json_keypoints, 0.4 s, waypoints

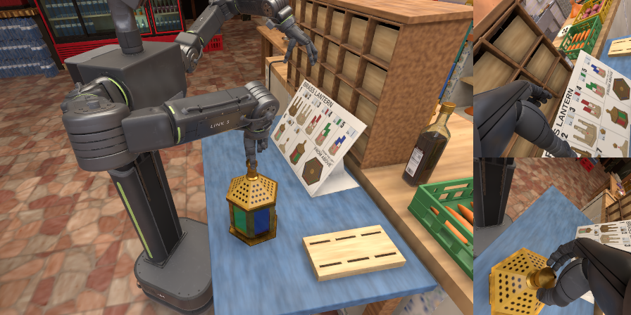R 462 -102 256, 10 -20 -97, -42 88 -23, 36, tips 12 15 104, 20 63 105, 5 63 105, -8 34 55, -18 33 50. L 477 338 386, 0 0 -100, -100 0 0, 81, tips 13 10 103, 18 -89 104, 3 -90 105, -11 -90 102, -24 -88 86. Base. Camera 668 -612 683, -35 72 -60, 92 40 -6
{"right": {"points": [450.4, -78.0, 372.9, 474.0, -126.9, 262.3, 450.5, -78.1, 249.7], "thumb": [12.3, 14.9, 104.3], "index": [19.9, 63.4, 105.0], "middle": [5.4, 62.9, 104.9], "ring": [-8.1, 33.7, 55.4], "little": [-17.9, 33.1, 49.6]}, "left": {"points": [477.4, 338.0, 506.5, 426.9, 337.8, 386.5, 527.5, 337.9, 386.4], "thumb": [12.6, 10.3, 103.3], "index": [17.7, -89.0, 104.3], "middle": [3.3, -89.5, 105.2], "ring": [-10.6, -90.1, 102.1], "little": [-23.7, -87.9, 85.7]}, "base": [0.0, 0.0, 0.000]}

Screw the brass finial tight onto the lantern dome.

{"right": {"points": [452.6, -77.9, 373.0, 471.7, -125.5, 261.7, 453.5, -80.6, 250.5], "thumb": [11.8, 14.9, 104.3], "index": [19.9, 58.4, 105.0], "middle": [5.4, 58.9, 104.9], "ring": [-8.2, 33.7, 55.9], "little": [-17.3, 33.3, 49.1]}, "left": {"points": [477.8, 338.0, 506.2, 427.3, 337.8, 386.3, 527.9, 338.0, 386.2]}, "base": [0.1, 0.3, -0.001]}
